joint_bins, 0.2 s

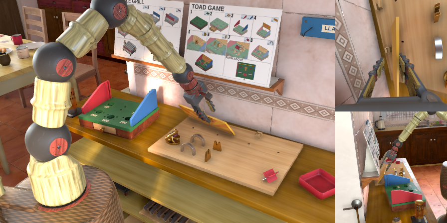R joints 30 17 33 90 0 7 -90, 650 -360 108, 47 -27 -84, -73 42 -54, 43. Torso joints 159. Base. Camera -697 -598 829, 85 27 -46, 27 -96 -6

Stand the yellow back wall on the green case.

128 126 130 132 127 124 129 7 128 128 128 128
